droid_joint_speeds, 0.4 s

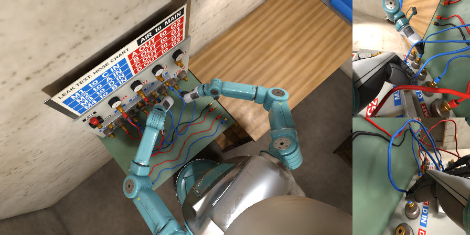R joints 44 48 -61 90 80 -29 -82, 545 -204 936, 67 0 -75, 0 100 0, 0, tips 12 40 125, 17 51 125, 6 45 63. L joints 60 8 -61 82 44 -59 -34, 553 -62 1038, 52 5 -85, -9 100 0, 0, tips 13 -38 125, 17 -52 126, 7 -45 62. Torso joints 411. Base. Camera 235 106 2104, 19 -16 -97, -64 -77 0

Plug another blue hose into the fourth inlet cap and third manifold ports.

[-0.05, 0.05, 0.00, 0.11, -0.16, 0.08, 0.14, 1.00, 0.004, 0.013, -0.010, 0.003, -0.012, -0.011, 0.000, 0.000, 0.000, 0.02, -0.01, 0.01, -0.06, 0.03, 0.02, -0.04, 1.00, 0.000, 0.004, 0.003, 0.000, -0.007, 0.005, 0.000, 0.000, 0.000, 0.000, 0.000, 0.000, 0.000]
